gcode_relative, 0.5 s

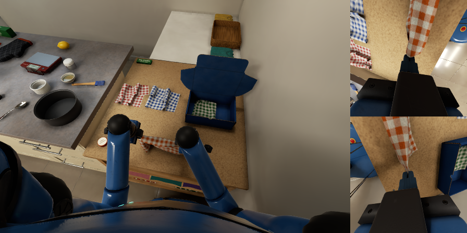R 397 -7 155, 29 -2 -96, 96 -5 29, 2. L 416 227 158, 30 -2 -96, -95 5 -30, 2. Base. Head 7 56. Camera 101 8 831, 55 7 -83, 12 -99 0

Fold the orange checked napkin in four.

T1 G91 G1 X-2.3 Y56.6 Z9.8 A-0.1 B-2.5 C2.0 S4.2
T2 G91 G1 X-14.9 Y57.3 Z9.5 A0.2 B-2.4 C2.2 S2.3
